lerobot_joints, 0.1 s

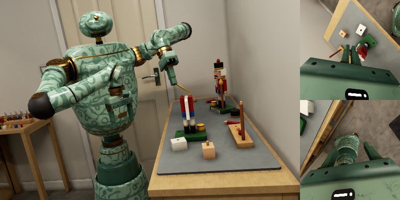R joints 74 41 -73 131 124 -128 133, 349 -142 964, -1 1 -100, -2 -100 -1, 81. L joints 119 31 -101 113 110 -81 -9, 488 56 1092, 37 -20 -91, -81 41 -42, 6. Torso joints 327. Base. Camera 1113 -672 1255, -72 66 -23, 70 70 -15
{"right_j1.pos": 74.3, "right_j2.pos": 40.6, "right_j3.pos": -72.5, "right_j4.pos": 131.0, "right_j5.pos": 124.3, "right_j6.pos": -128.0, "right_j7.pos": 133.1, "right_grip.pos": 74, "left_j1.pos": 119.0, "left_j2.pos": 30.5, "left_j3.pos": -100.9, "left_j4.pos": 113.1, "left_j5.pos": 109.5, "left_j6.pos": -80.9, "left_j7.pos": -9.1, "left_grip.pos": 6, "t1.pos": 327.4, "forward.pos": 0.0, "left.pos": 0.0, "turn_left.pos": 0.0}

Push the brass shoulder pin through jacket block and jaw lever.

{"right_j1.pos": 67.8, "right_j2.pos": 48.4, "right_j3.pos": -68.0, "right_j4.pos": 131.1, "right_j5.pos": 120.9, "right_j6.pos": -127.8, "right_j7.pos": 123.9, "right_grip.pos": 74, "left_j1.pos": 126.9, "left_j2.pos": 20.2, "left_j3.pos": -106.4, "left_j4.pos": 120.6, "left_j5.pos": 110.5, "left_j6.pos": -90.4, "left_j7.pos": 0.6, "left_grip.pos": 0, "t1.pos": 327.4, "forward.pos": 0.1, "left.pos": -0.1, "turn_left.pos": 0.0}
